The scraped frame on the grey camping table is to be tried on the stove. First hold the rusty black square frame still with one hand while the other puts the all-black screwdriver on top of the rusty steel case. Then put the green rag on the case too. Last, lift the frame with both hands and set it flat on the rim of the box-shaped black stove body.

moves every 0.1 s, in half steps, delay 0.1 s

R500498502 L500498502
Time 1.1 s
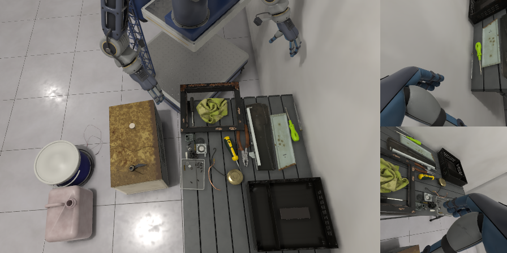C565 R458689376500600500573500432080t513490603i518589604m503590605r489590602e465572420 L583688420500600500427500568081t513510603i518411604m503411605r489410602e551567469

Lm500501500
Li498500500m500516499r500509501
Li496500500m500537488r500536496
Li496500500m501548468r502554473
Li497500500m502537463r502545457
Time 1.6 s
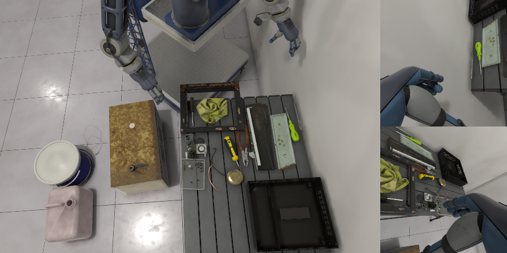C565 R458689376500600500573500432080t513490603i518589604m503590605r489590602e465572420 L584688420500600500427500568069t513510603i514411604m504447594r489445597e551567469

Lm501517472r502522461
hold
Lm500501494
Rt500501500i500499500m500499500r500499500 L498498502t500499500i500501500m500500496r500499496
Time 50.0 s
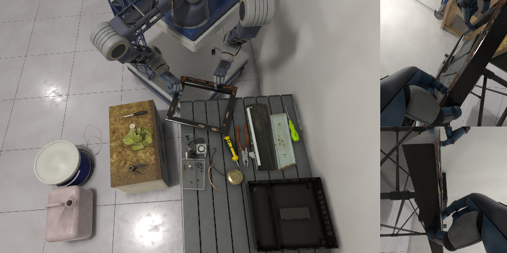C565 R473745402503568427585460465010t514526604i515559605m506538553r492537547e426654405 L524745415492586449542549577015t513480604i512441605m506463556r491466551e550646424

Lm500500498r500500498
Lm500500498r500499498
Rt508528487
hold
Lt503470488m500499499r500499498
hold
R500496502 L500496502
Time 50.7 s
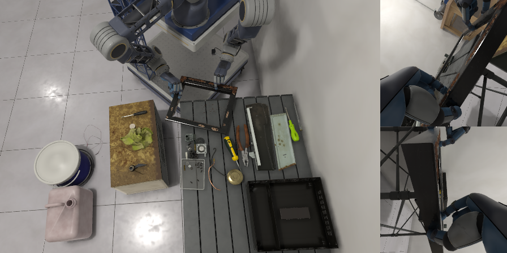C565 R473745402502568427585460465010t515526604i515559605m506538553r492537547e426654405 L524745415492586449542549576015t513480604i512441605m506462553r491465547e550646424

R500488502 L500488502
R500478502 L500478502
R500468500 L500468502
R500460502 L500460500
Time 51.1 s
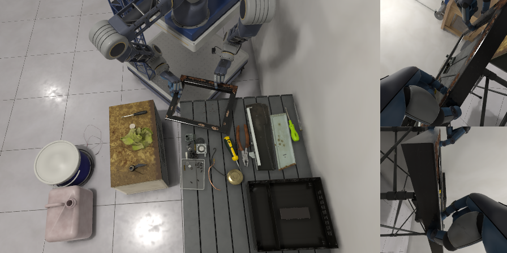C565 R473741402502568427585460465010t515526604i515559605m506538553r492537547e426651405 L524742415492586449542549576016t513480604i512441605m506462553r491464547e551642424

R498454502 L500456500
R498458502 L500458502
R500474500 L500474502
L500490502
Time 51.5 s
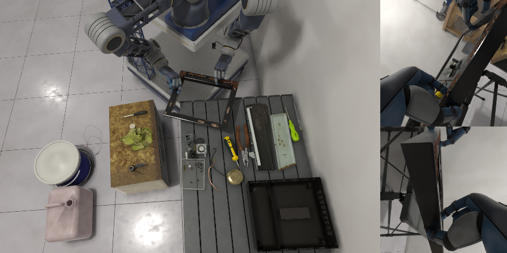C565 R473733402502568427585460465010t515526604i515559605m506538553r492537547e426643404 L524734415492586449542549576016t512480604i512441605m506462553r491464547e551634424

hold
hold
R509484486 L509484486498498500500e498478502
R520470465500498498500 L520470467
R532456446 L532456450498498500500
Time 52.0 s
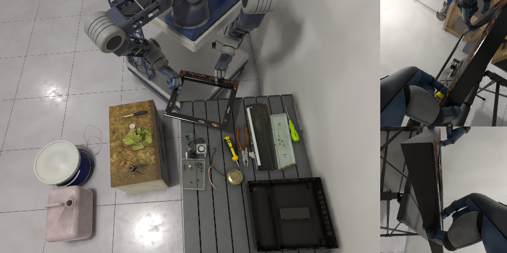C565 R474731400503568427585460465010t515526604i515559605m506538553r492537547e429639402 L525732413493586449541549577016t512480604i512441605m506462553r491464547e551629425

R539448434500498498500 L539448440498496500500
R542442424498498498500 L543442432498494498500
R544438422498496498500 L545440430498494498500
R546436422500496498500 L545438428498494496500
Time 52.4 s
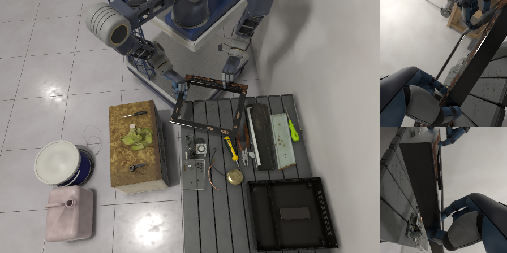C565 R483721385505568427585459468010t515526604i515559605m506538553r492537547e441622395 L533721399495585448539550578015t512480604i512441605m506462553r491464547e555613430

R546438420500498498500 L545438428496492492500
R546440420500498498500 L545438428496490490500t502470488r500499500
R546440420498496498500 L545440428496490492500
R546440418498496498500 L547442428496490492500e493460522
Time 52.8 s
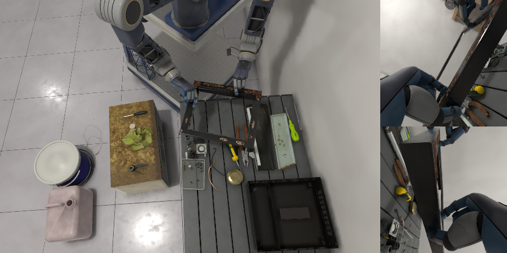C565 R492709369507569428586459470010t515526604i515559605m506538553r492537547e452608393 L542710385501584446537549579015t512480604i512441605m506462553r491464547e556602435

R546442418500496498500 L547444428496490492500
R544444416500496498500 L543444428496488490500
R544444416498494498500 L543446430496488490500
R544446414498494500500 L541448430496488492500
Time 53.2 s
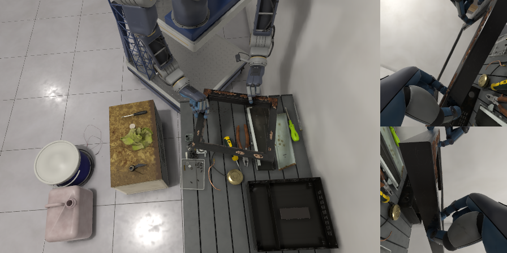C565 R504696349510568428587459474010t515526604i515559605m506538553r492537547e468592396 L553697367512582445534549580015t512479604i512441605m506462553r491463547e554594440

R546448414500494500500 L543450430496486492500
R544450414500492498500 L543450428496486490500
R544450412500492498500 L543450428496486490500
R544450412498494498500 L541452428496486490500
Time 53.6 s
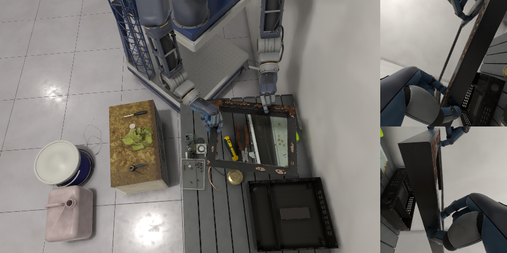C565 R515686330515568429589459479010t515526604i515559605m506538553r492537547e476588397 L563686351522580444529549582015t512479604i512441605m506462553r491463547e553593441

R546452412498494498500 L543454428496486490500
R544454412500492498500 L543456428496486490500
R544452412500492500500 L543456428496486490500
R544452412500494500500 L543456426496486490500
